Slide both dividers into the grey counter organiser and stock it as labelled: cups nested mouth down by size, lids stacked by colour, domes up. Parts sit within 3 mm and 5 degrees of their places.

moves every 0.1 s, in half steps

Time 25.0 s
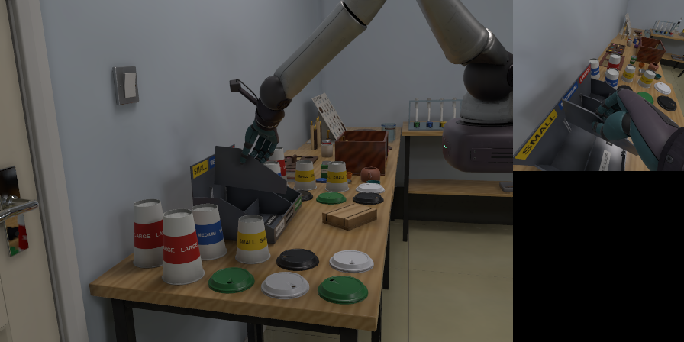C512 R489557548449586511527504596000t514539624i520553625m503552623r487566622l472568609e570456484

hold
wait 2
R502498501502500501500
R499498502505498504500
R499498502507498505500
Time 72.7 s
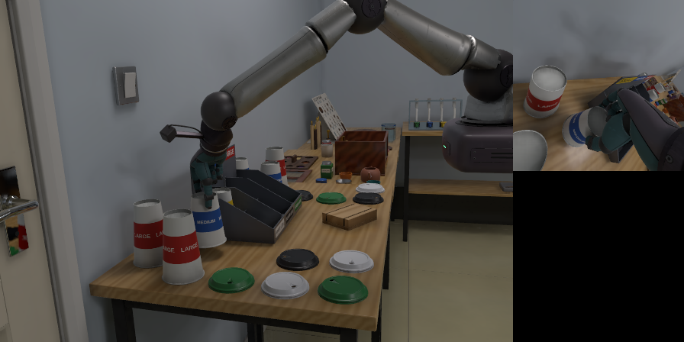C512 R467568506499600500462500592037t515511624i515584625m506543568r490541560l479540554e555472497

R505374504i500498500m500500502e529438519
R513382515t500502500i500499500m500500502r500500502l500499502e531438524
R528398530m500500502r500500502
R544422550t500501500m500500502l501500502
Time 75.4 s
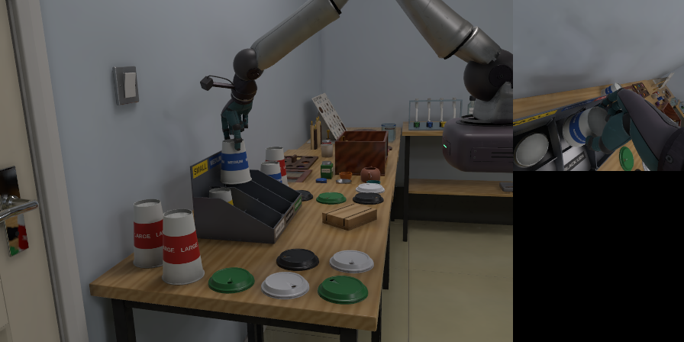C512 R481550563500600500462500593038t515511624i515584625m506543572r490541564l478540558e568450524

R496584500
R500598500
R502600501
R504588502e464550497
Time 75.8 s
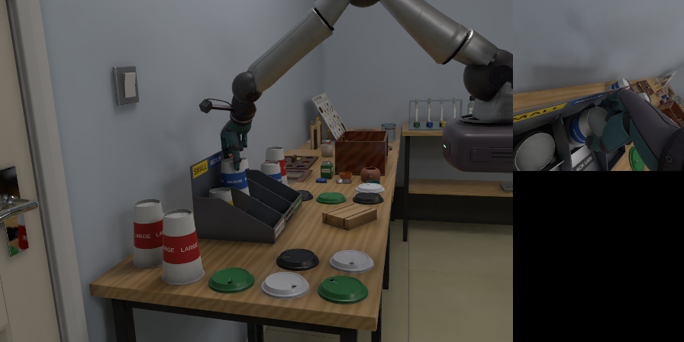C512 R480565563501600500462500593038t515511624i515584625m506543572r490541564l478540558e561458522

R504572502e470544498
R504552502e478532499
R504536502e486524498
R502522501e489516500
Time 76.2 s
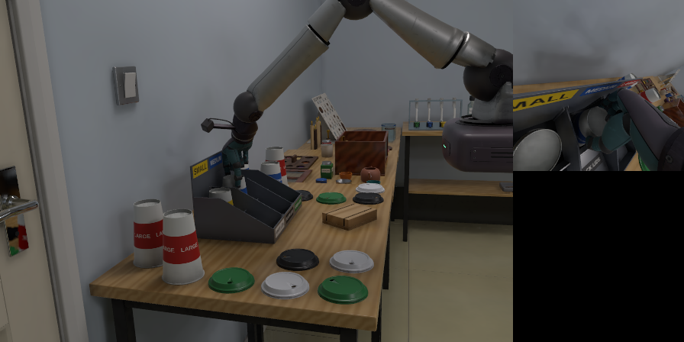C512 R481575563501600500462500593038t515511624i515584625m506543572r490541564l478540558e558464522

R502514501e494512499
R502508501e496508500
Re498506499
hold
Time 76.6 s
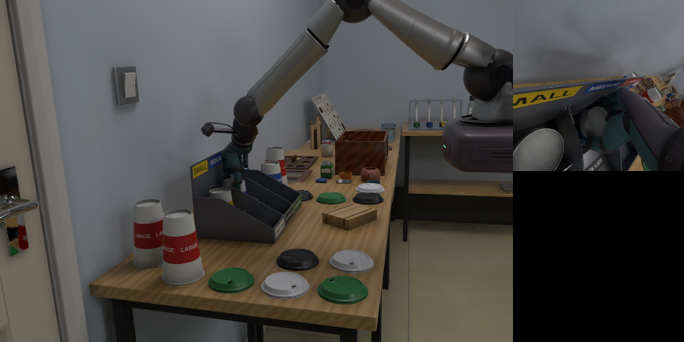C512 R480577563500600500462500593038t515511624i515584625m506543572r490541564l478540558e557465522

Ri501498500
Rt500502500
hold
hold
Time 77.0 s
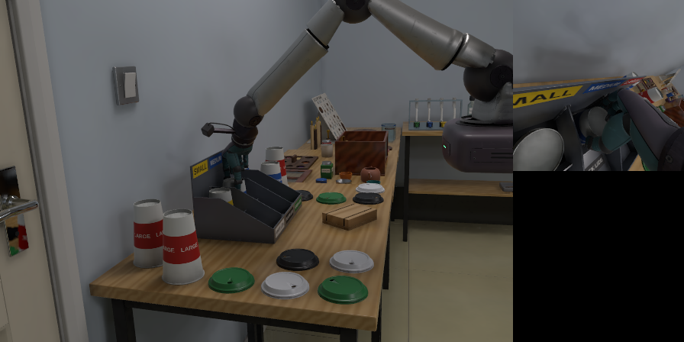C512 R481577563500600500462500593037t515511624i515584625m506543572r490541564l478540558e557465522

Rt500501500i500499500
Rt500499500i499500500
Rt500498500i500502500
Rt500496500i500505500
Rt500491500i500509500m500500501
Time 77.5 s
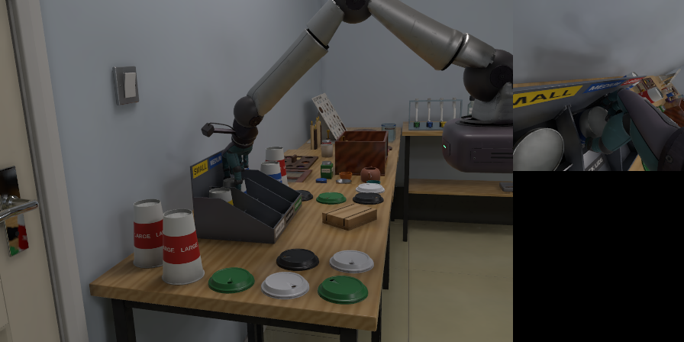C512 R481577563500600500462500593042t515508624i515587625m506543572r490541564l478540558e557465522

Rm500500502r500500501l500500501
Rt500494500r500500502
hold
Rm500500501l501499501
hold
R504488502
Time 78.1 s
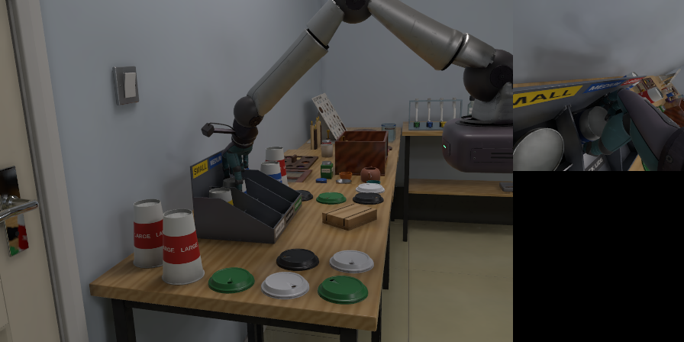C512 R481577563500600500462500593053t515500624i515593625m506543574r490541566l479539559e557465522

R504470502
R507450505
R513430510
R528428521
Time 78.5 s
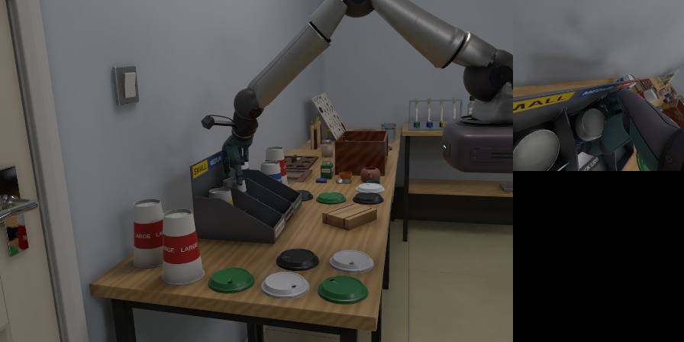C512 R481571564500600500462500593053t515500624i515593625m506543574r490541566l479539559e559461522

R546440535
R564464554
R576486575e535462530
R584502593e529472539
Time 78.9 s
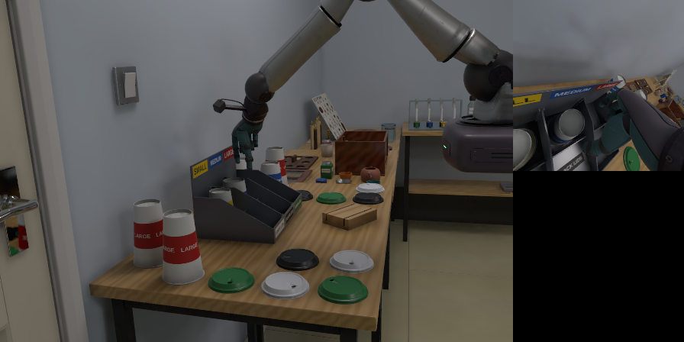C512 R490564571500600500462500593053t515500624i515593625m506543574r490541566l479539559e566453525

R583510604e523482547
R575512613e518492554
R565512620e515500561
R552514625e513510571
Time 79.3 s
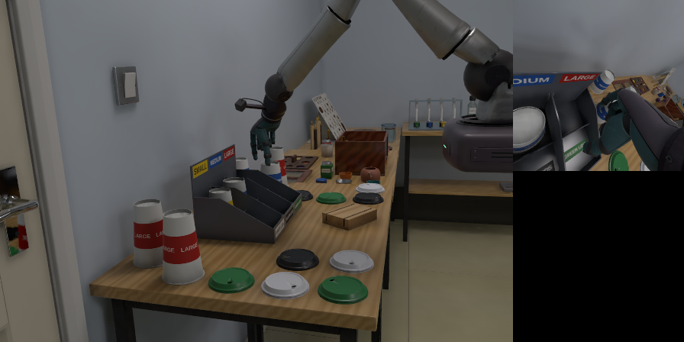C512 R502565588500600500462500593053t515500624i515593625m506543574r490541566l479539559e569451533

R542514629e510518581
R530514627e511526585
R519514617e510530583
R510514596501500503500e508532571
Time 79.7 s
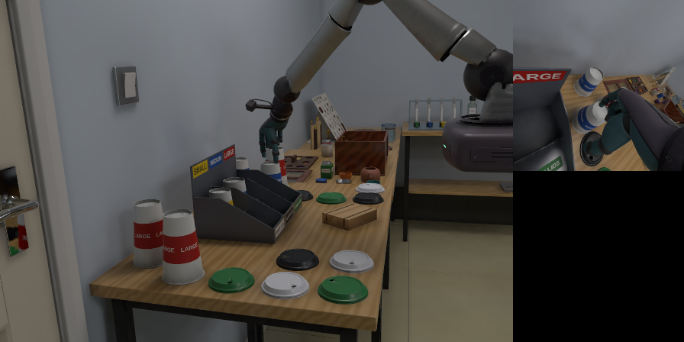C512 R507568609501600500462500593053t515500624i515593625m506543574r490541566l479539559e571454546

R504514571e505528554
R502512546e500524535
R501508529
R502506516
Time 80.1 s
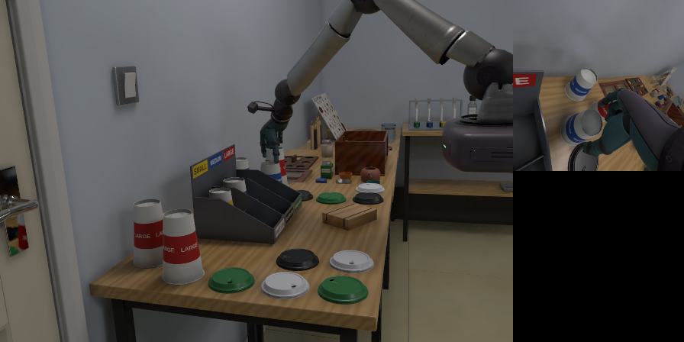C512 R508570619500600500462500593053t515500624i515593625m506543574r490541566l479539559e572458554

hold
hold
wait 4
R501498498
R502498496
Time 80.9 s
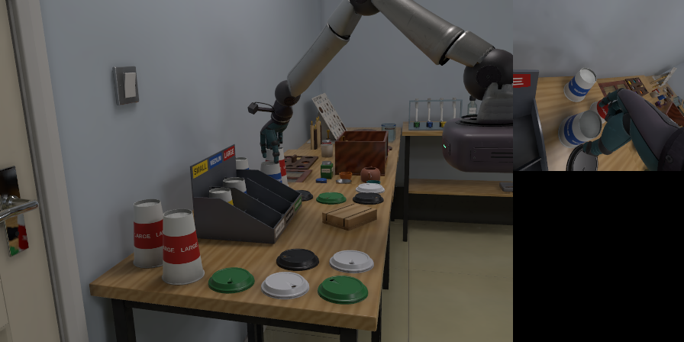C512 R508571620500600500462499593053t515500624i515593625m506543574r490541566l479539559e572459554

hold
R502498496
hold
hold
hold
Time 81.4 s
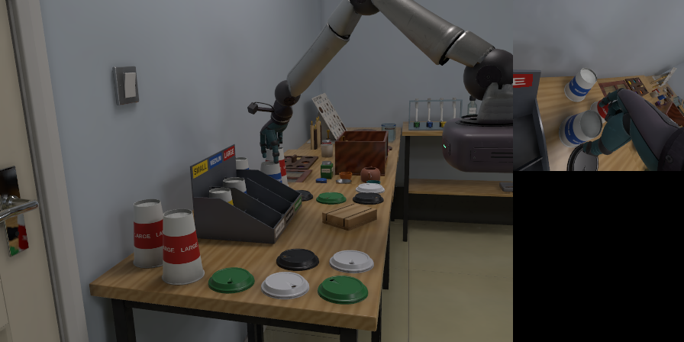C512 R508571619500600500462499593053t515500624i515593625m506543574r490541566l479539559e572459554

R500514500t500505500i500494500
R500530500498500499500i500490500
R501538498t500505500i500495500
R503534499t500505500i500496500
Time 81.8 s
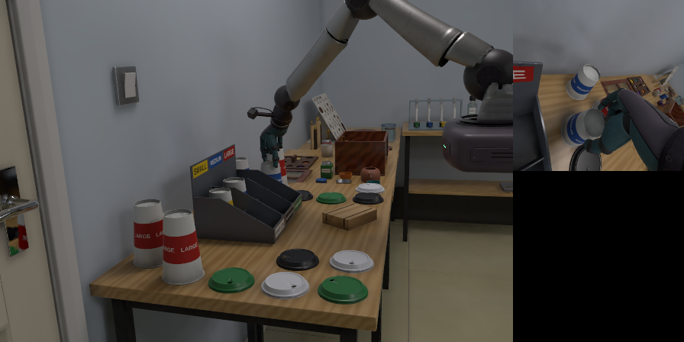C512 R507575619500600500462500593044t515505624i515586625m506543574r490541566l479539559e570461555

R503524499t500505500
R502516501t500501500i500499500
Rt500505500i500494500m500500498r500500499l500500499
R500502500m500500497r500500497l500500497
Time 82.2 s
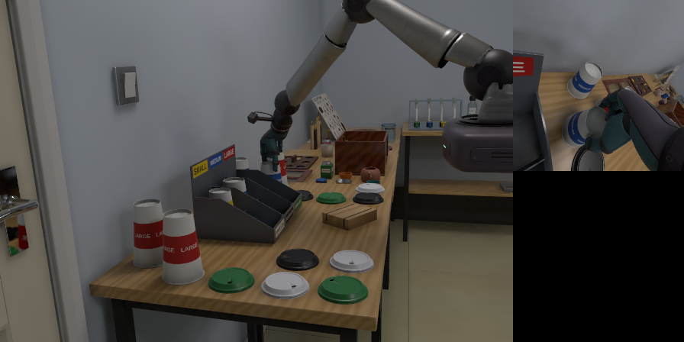C512 R507578619500600500462500593039t515509624i515583626m506543573r490541565l479539559e569463555

Rt501506500i501494500m500500497
Rt501506500i501494500m500500497r500500497l501500497
R503500499m500500497r500500497l501501498
Rt500505500m500500497
Rt500504500i500496500r500501498l500501499
R503498499t500502500i500498500
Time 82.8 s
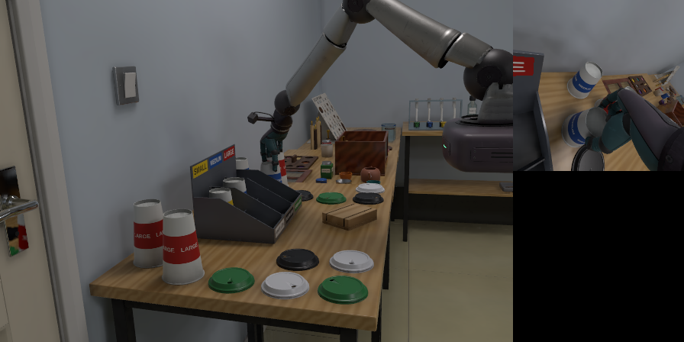C512 R507578619500600500462500593038t515510624i515582626m506543568r490541561l479540555e568463554

R503482499m500500501r500500501l500500501
R501460498t500501500i500499500m500500502
R501426498r500500502l500500502
R502398496m500500502r500500502
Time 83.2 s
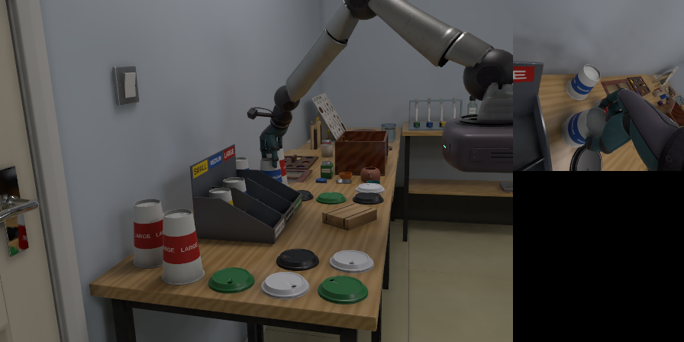C512 R507573619500600500462500593038t515509624i515582626m506543570r490541562l479540556e571460554

R503382493t500502500
R503380484t500503500i500498500
R504396465
R503414443e539446465
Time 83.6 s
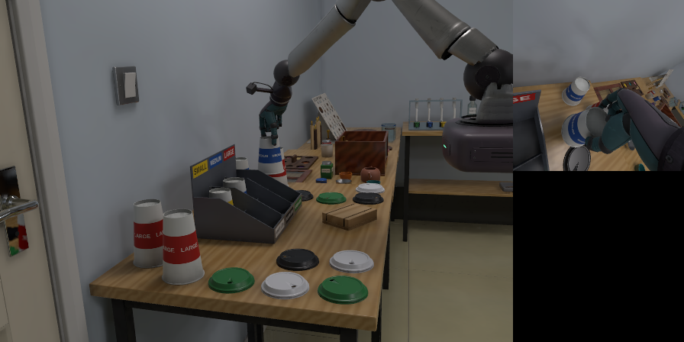C512 R508554617500600500462500593038t515510624i515582626m506543571r490541563l479540557e579450552

R499440412t500502500e526452450
R494460388t500501500e516460439
R484476373i500499500m500500501l500499501
R474484369
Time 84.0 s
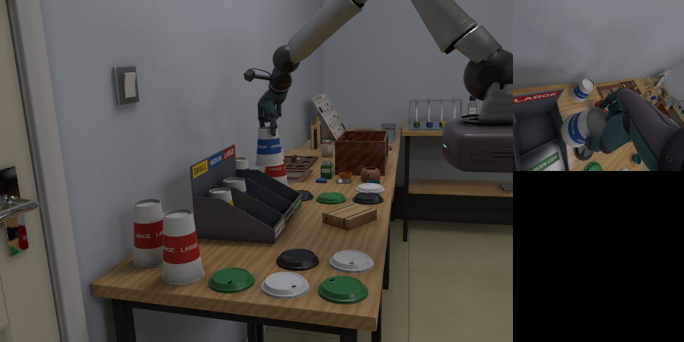C512 R506546601500600500462500593038t515510624i515582626m506543571r490541563l479540557e583442543

R460486371r500500501
R450488375
R436488381
R427490387
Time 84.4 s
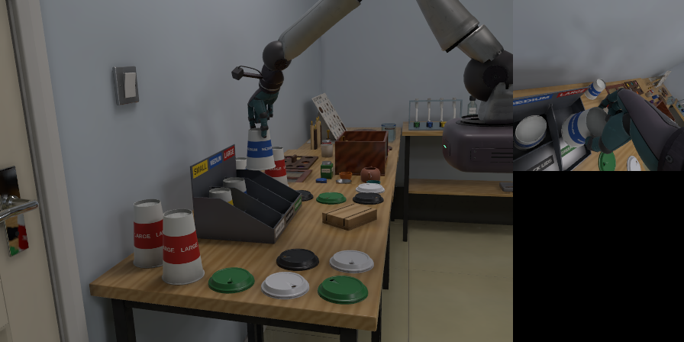C512 R498544581500600500462500593038t515510624i515582626m506543572r490541564l478539558e580441532

R422498403i500498500
R427510418e453536477
R441514441500498500500e460534487
R459512460e468528493
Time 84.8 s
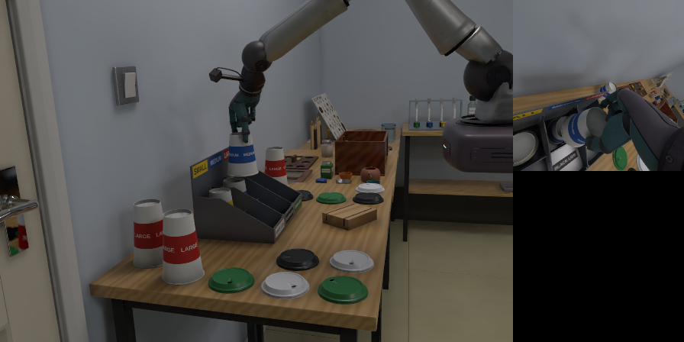C512 R486545566500600500462500593038t515509624i515582626m506543572r490541564l478539558e573446528

R475508478i500499500
R484504486
hold
hold
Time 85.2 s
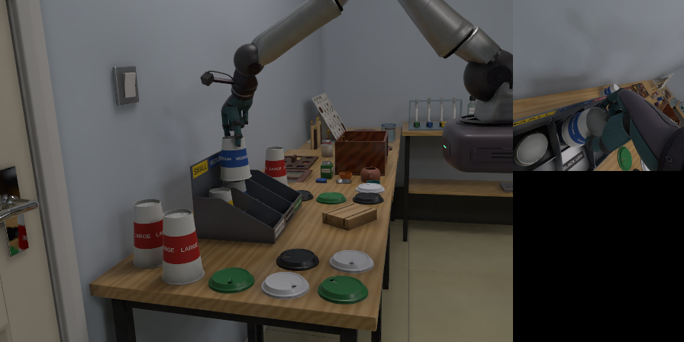C512 R482547563500600500462500592038t515510624i515582626m506543572r490541564l478539558e570449527

hold
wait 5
R503498503
hold
hold
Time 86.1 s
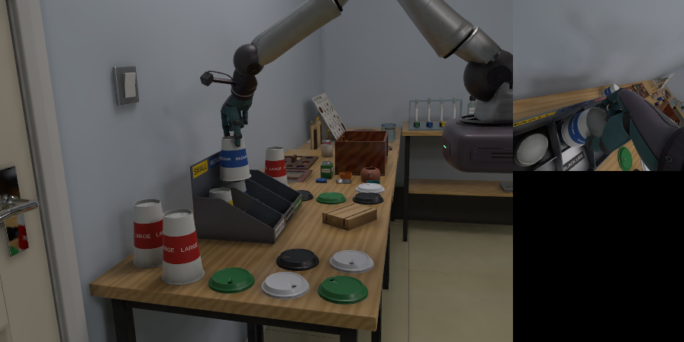C512 R482547563500600500461500592038t515510624i515582626m506543572r490541564l478539558e570449527

R500516504500502500500
R496534505503502499500
R496562505
R497582503
